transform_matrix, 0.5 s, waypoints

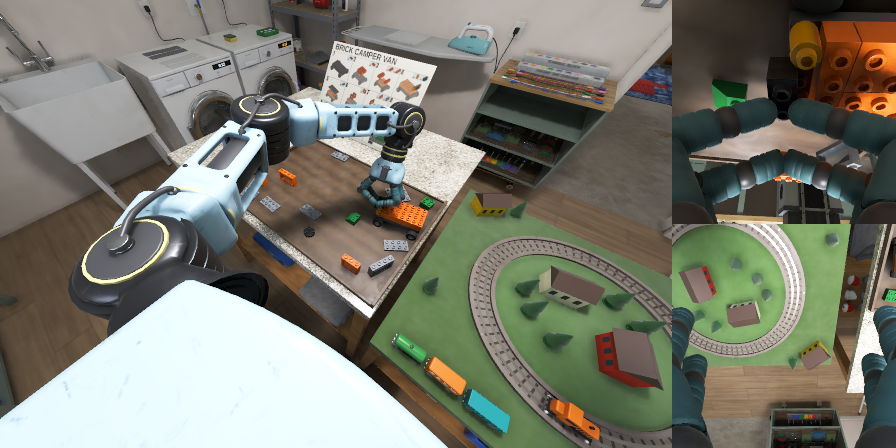R 546 -165 1301, 0 0 -100, 0 100 0, 112, tips 19 -66 131, 19 66 131, -19 66 131, -19 -66 131. L 497 229 947, -36 -7 -93, 21 -98 -1, 5, tips 19 10 109, 19 -12 109, -19 -6 108, -19 6 108. Base. Head 40 53. Camera 112 49 1408, 46 39 -80, 64 -76 0
right matrix: -1.000 0.001 -0.001 0.546 0.001 1.000 -0.001 -0.165 0.001 -0.001 -1.000 1.301; gripper: 0.112; thumb: 0.019 -0.066 0.131; index: 0.019 0.066 0.131; middle: -0.019 0.066 0.131; ring: -0.019 -0.066 0.131
left matrix: 0.908 0.208 -0.364 0.497 0.197 -0.978 -0.068 0.229 -0.370 -0.010 -0.929 0.947; gripper: 0.005; thumb: 0.019 0.010 0.109; index: 0.019 -0.012 0.109; middle: -0.019 -0.006 0.108; ring: -0.019 0.006 0.108
base: 0.000 0.000 0.000
head: 0.700 0.919

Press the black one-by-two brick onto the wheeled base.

right matrix: -1.000 0.001 0.001 0.546 0.001 1.000 0.000 -0.165 -0.001 0.000 -1.000 1.301
left matrix: 0.918 0.202 -0.340 0.498 0.196 -0.979 -0.054 0.222 -0.344 -0.017 -0.939 0.947; gripper: 0.000; thumb: 0.019 0.007 0.107; index: 0.019 -0.006 0.105; middle: -0.019 -0.002 0.105; ring: -0.019 0.002 0.105
base: -0.001 0.000 0.000
